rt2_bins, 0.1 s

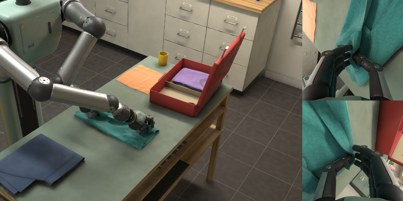R 653 152 35, 12 70 -70, 5 70 71, 3, tips 0 -9 144, 23 8 146, 0 12 147, -23 9 146. L 390 80 45, 0 62 -79, 31 -75 -59, 4, tips 0 10 144, 23 -9 146, 0 -12 147, -23 -8 146. Base. Camera 1437 -1035 1190, -44 69 -58, 82 57 5

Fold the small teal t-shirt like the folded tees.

0 127 129 128 128 128 128 237 128 128 128 128 128 128 128 127 127 128 127 128 128 129 129 128 128 128 236 128 128 128 128 130 128 128 129 128 128 128 128 128 128 128
